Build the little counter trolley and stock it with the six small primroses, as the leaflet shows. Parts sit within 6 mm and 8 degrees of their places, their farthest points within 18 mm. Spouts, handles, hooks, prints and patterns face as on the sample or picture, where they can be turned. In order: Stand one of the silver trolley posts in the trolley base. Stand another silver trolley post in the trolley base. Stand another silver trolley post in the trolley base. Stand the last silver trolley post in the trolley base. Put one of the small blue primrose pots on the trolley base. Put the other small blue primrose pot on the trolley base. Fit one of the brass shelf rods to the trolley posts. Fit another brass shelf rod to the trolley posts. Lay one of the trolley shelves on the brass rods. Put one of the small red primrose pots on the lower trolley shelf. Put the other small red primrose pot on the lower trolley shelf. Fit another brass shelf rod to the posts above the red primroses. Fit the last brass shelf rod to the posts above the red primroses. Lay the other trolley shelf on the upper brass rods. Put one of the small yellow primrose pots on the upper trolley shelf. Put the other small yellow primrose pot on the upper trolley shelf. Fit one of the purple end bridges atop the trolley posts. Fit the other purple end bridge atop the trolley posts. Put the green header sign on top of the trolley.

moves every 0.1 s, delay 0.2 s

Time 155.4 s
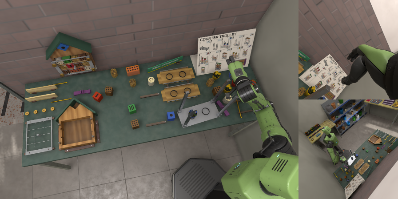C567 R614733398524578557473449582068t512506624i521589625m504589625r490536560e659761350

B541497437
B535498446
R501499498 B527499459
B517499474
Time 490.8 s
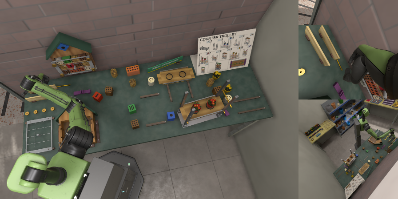C567 R332800403535593503450516585009t517530606i518564607m506543574r490540566e386788359

R488510516504504509500
R487517520504507511500
R488523522504509513500
R493528522502512513500
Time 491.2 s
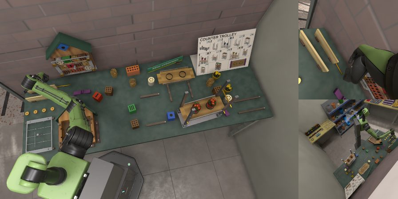C567 R328804409526596506453507588009t517530606i518564607m506543574r490540566e388788360

R497531520501513512500
R502533517499514510500
R506532513498514508500
R508528510498512506500
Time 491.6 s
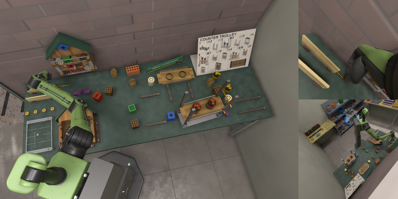C567 R325816418510599505469498595009t517530606i518564607m506543574r490540566e391790359

R509523507499509504500
R507515504499506503500
R505509502499504501500
hold
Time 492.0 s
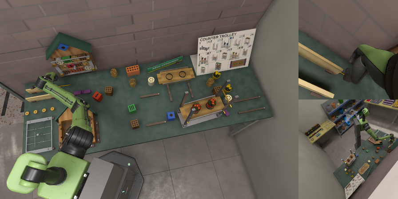C567 R327827422503600502484499599009t517530606i518564607m506543574r490540566e393792359

hold
hold
hold
hold
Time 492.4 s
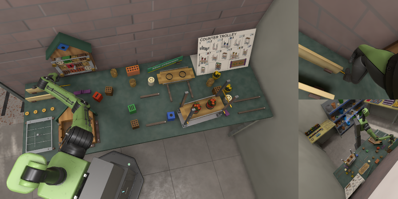C567 R329829422502600501488500599009t517530606i518564607m506543574r490540566e394792359

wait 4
R501500499
hold
hold
R500500500
hold
R500501500
R501504500
R503509501
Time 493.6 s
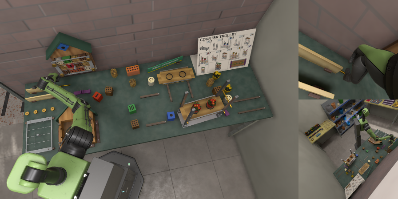C567 R329829422502600501488500599009t517530606i518564607m506543574r490540566e394792359

R506518502501500501500
R509524503
R509524503
R506520503
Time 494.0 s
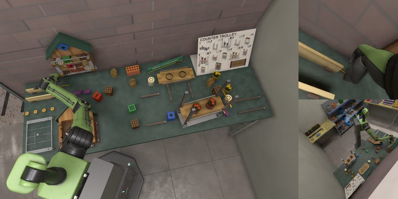C567 R331835423501600502488499599009t517530606i518564607m506543574r490540566e397794358

R503517501
R502515500499500500500
R501512500
R501508501
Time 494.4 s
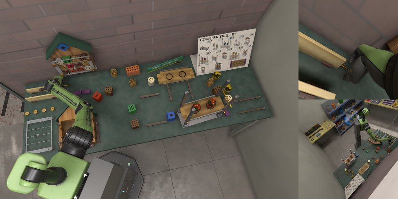C567 R333843424501600501488499599009t517530606i518564607m506543574r490540566e398796357

R500504500
R501502500500500500500i500500501
hold
hold
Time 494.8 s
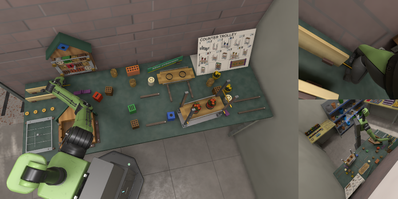C567 R333846424501600501488500599009t517530606i518564607m506543574r490540566e397796357

Rt501504501i500497501
Ri500496501
Rt500504500i500496500
Rt500503500i501495500
Ri501495500
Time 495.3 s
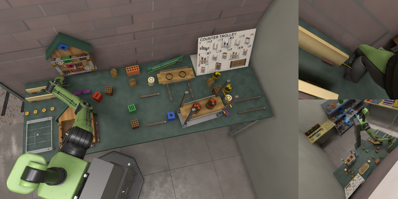C567 R333846424501600501488499599004t518533607i518561608m506543574r490540566e397796357

Rt500502500
Rt500502500i500496501
Rt500502500i500496501
Rt500498500i499500500
Rt500502498i500498498m500500499r500500499
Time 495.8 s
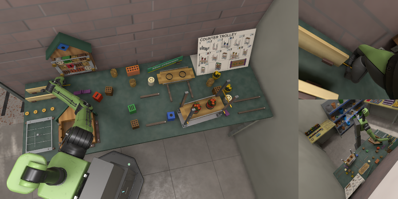C567 R333845424501600501488499599000t517536607i519555608m506543574r490540566e397796357

R501503499t501504498i501496498m500500498
Rr500500498
Rm500500498
Rt500504498
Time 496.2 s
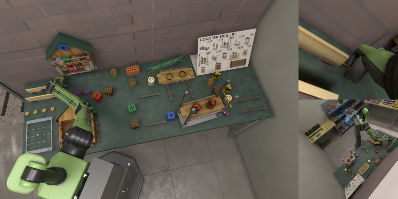C567 R333846424501600501488499599000t518536606i519555607m506543572r490540564e398796357

Rt500505498i500495498r500501499
Rm500500499r501495500
Ri501495498r501495500
Rr500495500
Rr500498500
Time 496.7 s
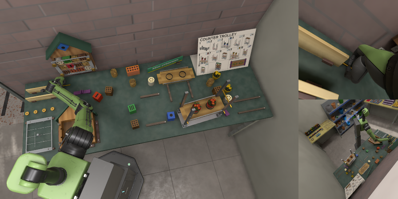C567 R333846424501600501488499599000t517537606i519555607m506543571r490538564e398796357

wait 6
R500499499
R499494499
R499487499501500500500
R498481499
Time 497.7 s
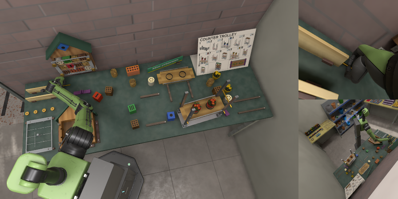C567 R333845424501600501488500599000t517537606i519555608m506543570r491534564e398796357

R496478498
R492476497
R491476497
R492479497i501495497
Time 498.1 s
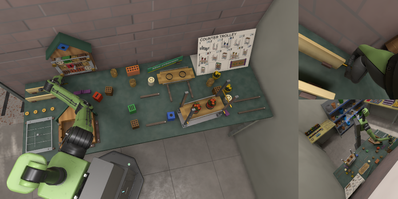C567 R332837423501600502488498599000t518537606i519554608m506543570r491534564e397794358

R495485498499500499500
R496490499
R498496499
hold
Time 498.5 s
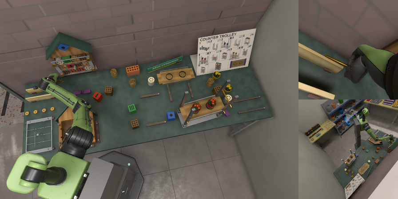C567 R329830422502600501488499599000t518537606i519554608m506543570r491534564e394792359

hold
hold
hold
R497495499501499500500
R494489497501497500500
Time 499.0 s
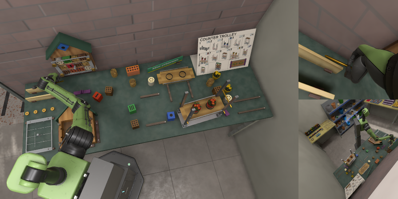C567 R329829422502600501488499599000t518537606i519554608m506543570r491534564e394792359

R490479494502494499500
R486470491502491499500
R484462487503488498500
R484457483503486497500
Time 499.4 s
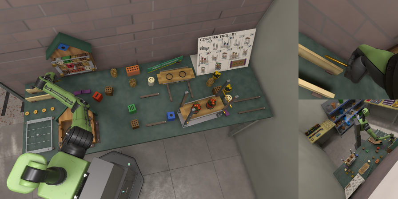C567 R325821420502600503479497598000t518537606i519554608m506543570r491534564e392791359

R486457480503485495500
R488459478503485494500
R491464476503484493500
R494469475502484492500
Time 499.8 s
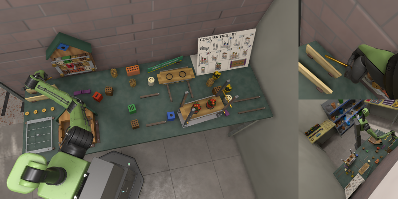C567 R319803413508599509459495591000t518537606i519554608m506543570r491534564e386788359

R497475475501485491500
R500481475501485491500
R501488475500485490500
R503493477499486490500
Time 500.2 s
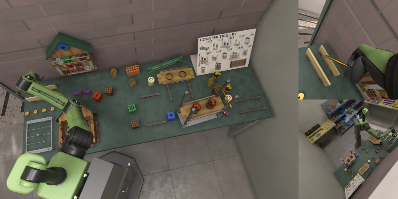C567 R318792402517597515438499579000t518537606i519554608m506543570r491534564e381787357

R503497480499489491500
R503499485499491493500
R502501490499494495500
R501501494499497497500
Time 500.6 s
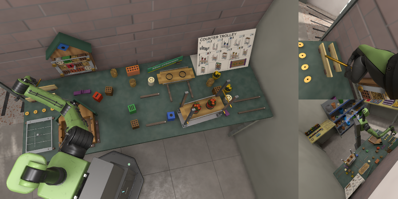C567 R319790394527595518426509567000t518537606i519554608m506543570r491534564e378788354

R501500497
hold
R500500500500500500500
R500500500
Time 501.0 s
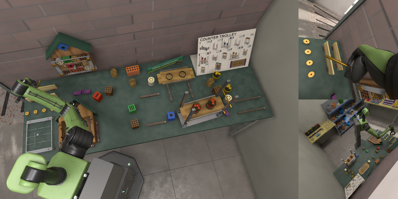C567 R320790392529594518424511564000t518537606i519554608m506543570r491534564e378788354

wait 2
R500498499
R500494499e500494500
R500487500e500488500
R500481500e500482500
R500477500e499478500
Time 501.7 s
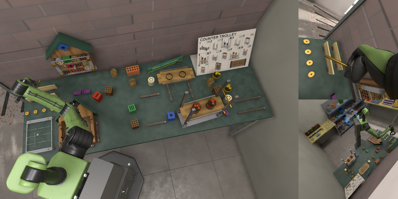C567 R320788392529594517424511564000t518537606i519554608m506543570r491534564e378786354

R500474500e498476501
R500476499e499478500
R500477499e499478500
R500478500e500479500
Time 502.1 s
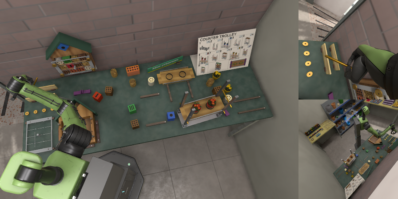C567 R320778392529594518424511564000t518537606i519554608m506543570r491534564e377776354

R500480500e500480500
R500481500e500481500
R500481499e500481500
R500480499e500480500
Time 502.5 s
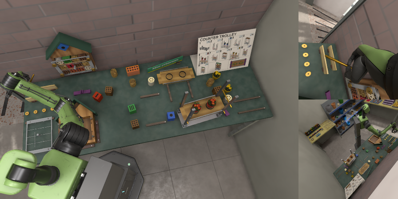C567 R320769392529594518424511564000t518537606i519554608m506543570r491534564e377767354

R500480499e501480500
R500480500e500479500
R500480500e500479500
R500479500e500479500
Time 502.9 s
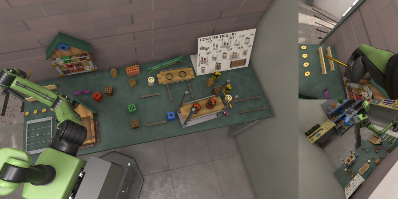C567 R320761392529594517424511564000t518537606i519554608m506543570r491534564e377758354

R500479500e500479500
R500482500e501481499
R500487500e503485499
hold
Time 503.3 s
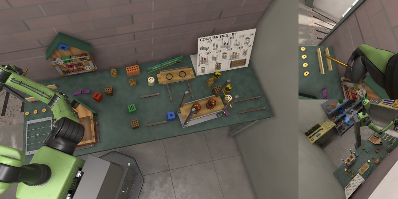C567 R320752392529594518424511564000t518537606i519554608m506543570r491534564e377750354

hold
hold
hold
hold
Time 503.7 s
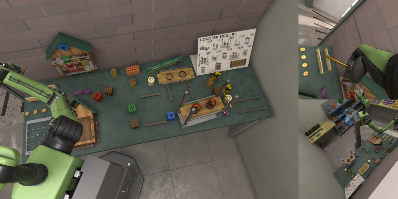C567 R320750392529594518424511564000t518537606i519554608m506543570r491534564e378748354

hold
R500499499 B497500494
B490500482
R501499500 B481501466
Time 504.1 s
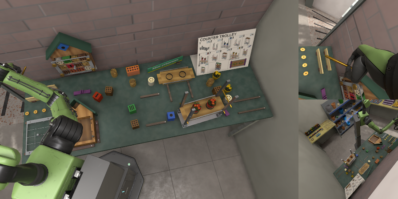C567 R320750393529594517425511565000t518537606i519554608m506543570r491534564e378748354

B474501451
R505497500 B468502440
R503498499 B464502432
B460503426
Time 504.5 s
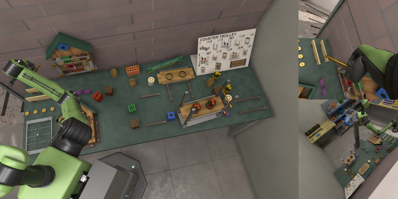C567 R343750399531594514431512572000t518537606i519554608m506543570r491534564e393748354

B458503423
R501499499 B458504423
B460503426
B462503431
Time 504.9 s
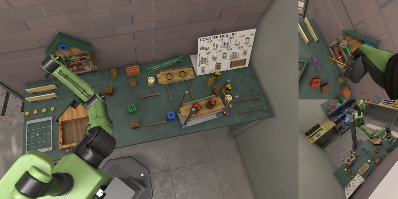C567 R398750405533594506451511587000t518537606i519554608m506543570r491534564e439748349

R498499499500500500500 B466503440
R498499500 B472502450
B479502465
R497501501 B487501478
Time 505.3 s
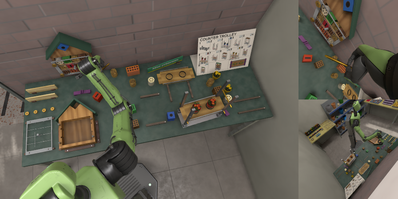C567 R440749400534594500468511594000t518537606i519554608m506543570r491534564e469748338

hold
R496501501
hold
hold
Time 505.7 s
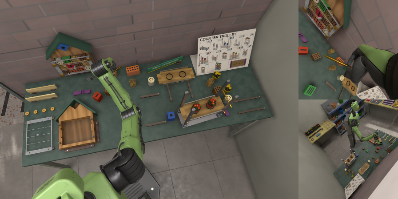C567 R448750398534594499472511595000t518537606i519554608m506543570r491534564e475748334

hold
R505499500500500499500
R509500501500499497500
R518502502501498494500
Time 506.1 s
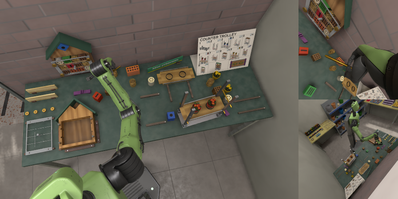C567 R448750398534594499472511595000t518537606i519554608m506543570r491534564e475748335

R528503501501497490500
R536506500499496487500
R539508500498495485500
R538510500496494484500
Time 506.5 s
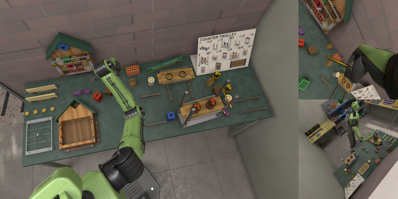C567 R460751399547588501469515594000t518537606i519554608m506543570r491534564e483748334

R537511500495494484500
R535512499494493484500
R533512499493493485500
R532512500492493485500
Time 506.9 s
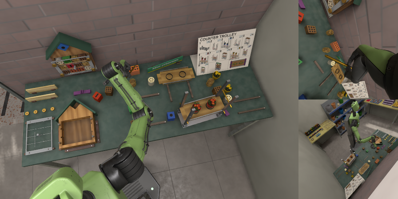C567 R476755399566575500466530589000t518537606i519554608m506543570r491534564e494749332

R531512501491493486500
R531512501491493486500
R530512500491493487500
R530512500490493487500
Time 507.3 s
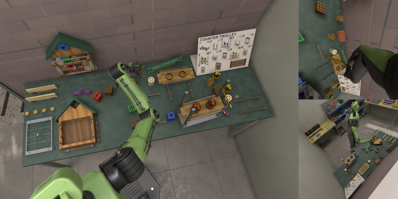C567 R490760399580560499465548580000t518537606i519554608m506543570r491534564e501749330

R529511500489493487500
R529511500489493487500
R529512500489493488500
R529512499488493488500
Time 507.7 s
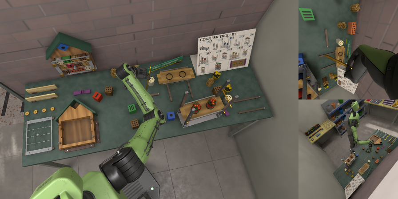C567 R504765398590544500468567567000t518537606i519554608m506543570r491534564e507748329

R529512499488493489500
R528512499488493489500
R529511498487494490500
R529512498487494490500
